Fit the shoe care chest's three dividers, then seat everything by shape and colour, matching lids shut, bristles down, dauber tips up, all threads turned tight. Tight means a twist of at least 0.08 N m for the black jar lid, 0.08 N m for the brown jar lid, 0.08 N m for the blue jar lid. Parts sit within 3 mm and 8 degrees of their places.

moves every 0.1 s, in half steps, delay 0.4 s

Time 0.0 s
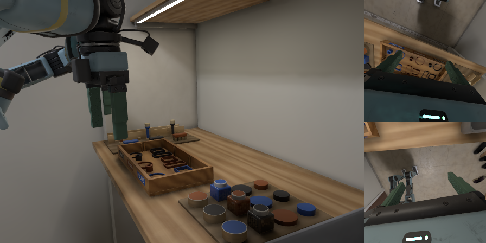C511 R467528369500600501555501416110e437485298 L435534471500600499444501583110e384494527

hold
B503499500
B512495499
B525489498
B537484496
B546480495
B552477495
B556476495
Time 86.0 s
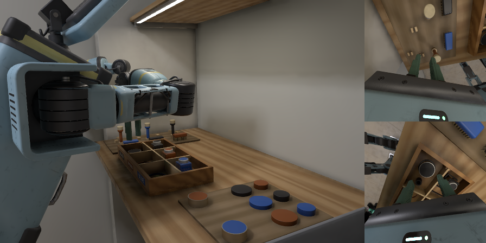C511 R452567515499600500534500594059e497523454 L432554575500600500497500400024e355507573

R555514403
R556516403
R555516403
R555514403e534506390
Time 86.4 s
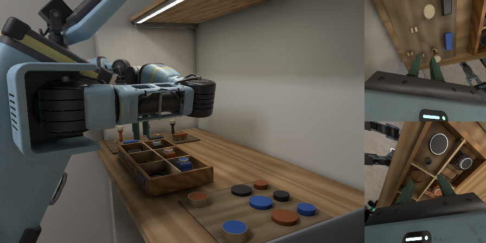C511 R462564496499600501534500594059e509522439 L432554575500600500497500400024e355507573

R555514403e528502384
R555512403
R555512403
R555512403
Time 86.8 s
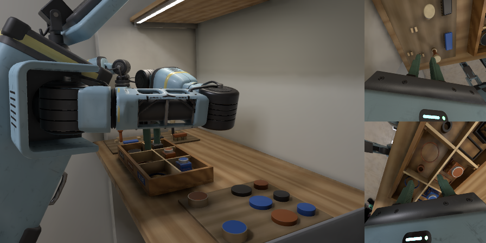C511 R474567475499600501534500594059e520526417 L432554575500600500497500400024e355507573

R555514403
R555514403
R553514404e462488371
R553514406e452482377
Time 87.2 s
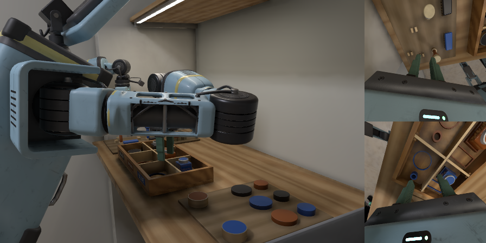C511 R487570454499600501534500594059e524527391 L432554575500600500497500400024e355508573

R550522414
R542530426
R528528450
R516520474
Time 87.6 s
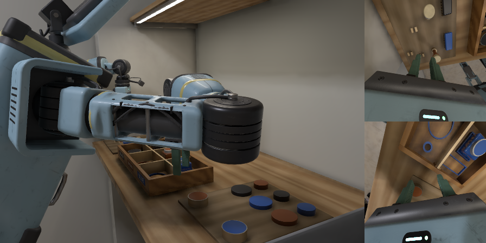C511 R499573433499600501534500594059e519526361 L432554575500600500497500400024e355507573

R507514491
R505508496
R501504497
hold
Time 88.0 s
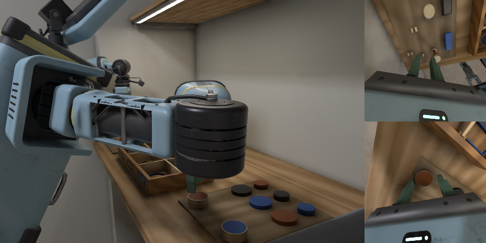C511 R506579419499600501534500594059e509524342 L432554575500600500497500400024e355507573

hold
hold
hold
hold
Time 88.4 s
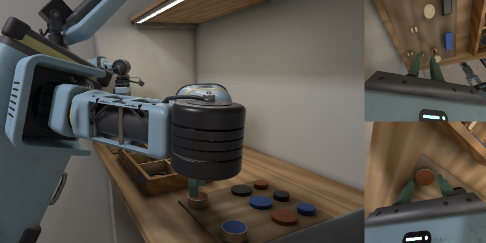C511 R507580418499600500534500594059e507524341 L432554575500600500497500400024e355507573

hold
R500512500500500500507
R498524501
R500530500
R500528500
R500520500
R500510500
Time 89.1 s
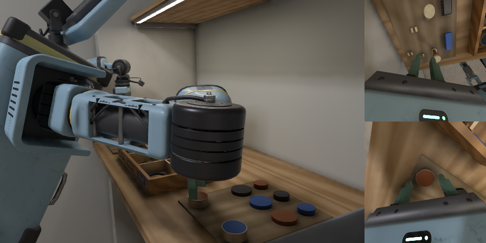C511 R507582418499600500534500594066e507525341 L432554575500600500497500400024e355507573

hold
hold
hold
R500500500500500500474
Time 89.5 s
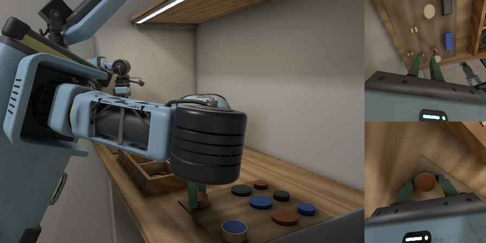C511 R507587418499600500534500594066e507526341 L432554575500600500497500400024e355507573

hold
hold
hold
hold
hold
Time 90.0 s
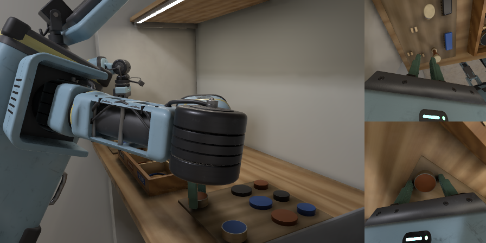C511 R507587418499600500534500594066e507526341 L432554575500600500497500400024e355507573

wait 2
R497486503
R495470509
R485454523
R475444540
R464450561e545500571
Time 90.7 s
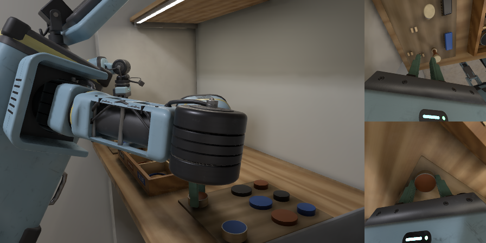C511 R507587418499600500534500594050e507526341 L432554575500600500497500400024e355507573

R454462576e552500594
R450472582
R447480585500500500500
R448488587
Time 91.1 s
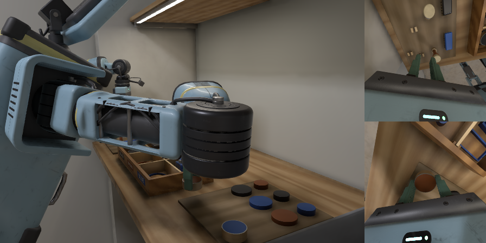C511 R503576425499600500534500594050e511526346 L432554575500600500497500400024e355507573

R446492588
R446492588
R446492588e502494620
R446492588
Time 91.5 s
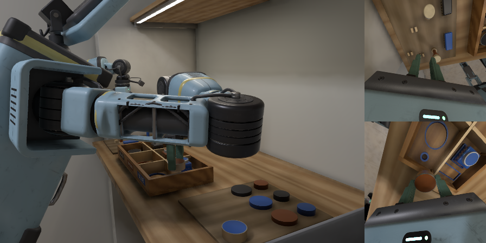C511 R492571443499600500534500594050e521526369 L432554575500600500497500400024e355507573

R446492588
R448492587
R448494587
R454508576
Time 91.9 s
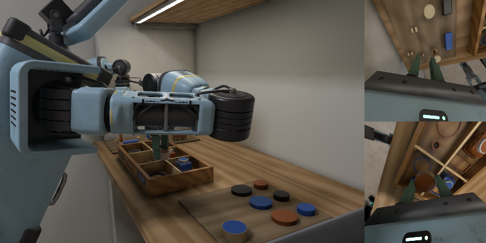C511 R480569462499600499534501594050e524527397 L432554575500600500497500400024e355507573

R460522563
R477526539
R488522520
R497516508
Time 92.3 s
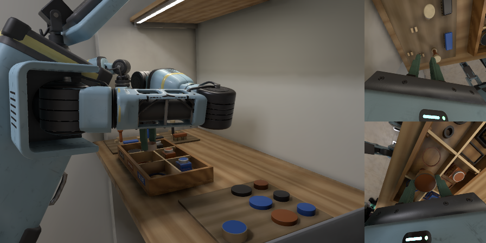C511 R468568481499600499534501594050e519526421 L432554575500600500497500400024e355507573

R497510503
hold
hold
hold
